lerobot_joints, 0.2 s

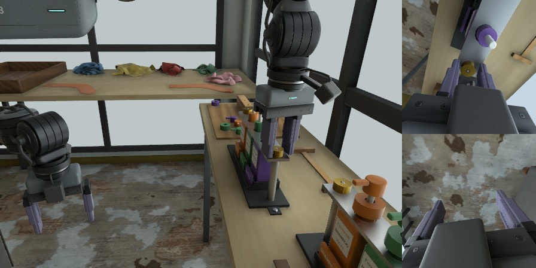R joints 7 -5 -37 91 0 -99 38, 391 24 751, 0 0 -100, 0 -100 0, 94. L joints 106 -4 128 77 57 24 11, 555 441 929, 0 0 -100, 9 100 0, 34. Torso joints 420. Base. Camera 938 128 1163, -85 34 -40, 37 93 1
{"right_j1.pos": 6.8, "right_j2.pos": -5.2, "right_j3.pos": -37.2, "right_j4.pos": 90.6, "right_j5.pos": -0.2, "right_j6.pos": -99.2, "right_j7.pos": 37.7, "right_grip.pos": 100, "left_j1.pos": 106.1, "left_j2.pos": -4.1, "left_j3.pos": 128.4, "left_j4.pos": 76.5, "left_j5.pos": 56.7, "left_j6.pos": 23.9, "left_j7.pos": 11.0, "left_grip.pos": 36, "t1.pos": 420.1, "forward.pos": 0.0, "left.pos": 0.0, "turn_left.pos": 0.0}

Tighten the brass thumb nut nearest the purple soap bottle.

{"right_j1.pos": 6.8, "right_j2.pos": -5.2, "right_j3.pos": -37.2, "right_j4.pos": 90.6, "right_j5.pos": -0.2, "right_j6.pos": -99.1, "right_j7.pos": 37.7, "right_grip.pos": 100, "left_j1.pos": 106.3, "left_j2.pos": -3.9, "left_j3.pos": 128.7, "left_j4.pos": 76.6, "left_j5.pos": 56.4, "left_j6.pos": 24.2, "left_j7.pos": 39.0, "left_grip.pos": 36, "t1.pos": 420.3, "forward.pos": 0.0, "left.pos": 0.0, "turn_left.pos": 0.0}
